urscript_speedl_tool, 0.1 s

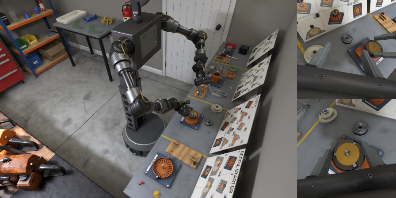R 269 1011 847, 79 60 11, 13 1 -99, 66. L 374 927 964, 17 57 -80, -98 0 -21, 66. Base. Camera 1100, -4 71 71, 100 6 0

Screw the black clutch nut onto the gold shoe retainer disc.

speedl(in_tool([0.048, 0.000, -0.035, 0.00, 0.00, 0.00]), a=5) # right
rq_move(102) # right
speedl(in_tool([0.000, 0.000, 0.000, 0.00, 0.00, 0.00]), a=5) # left
rq_move(101) # left
set_base([0.000, 0.000, 0.00])
